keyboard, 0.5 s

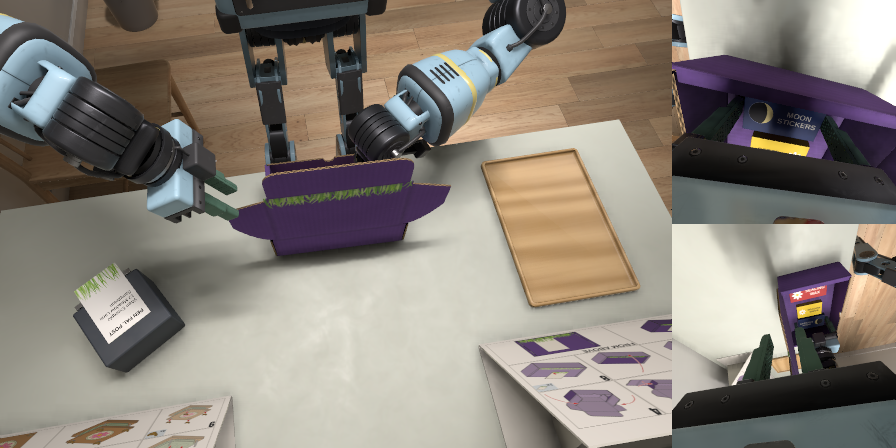R -160 553 296, 42 91 7, -15 -1 99, 30. L 52 765 405, -1 100 0, 13 0 -99, 101. Base. Camera 784, -1 91 42, 100 2 0

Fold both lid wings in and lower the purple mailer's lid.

L> d5 r74 q1 j1
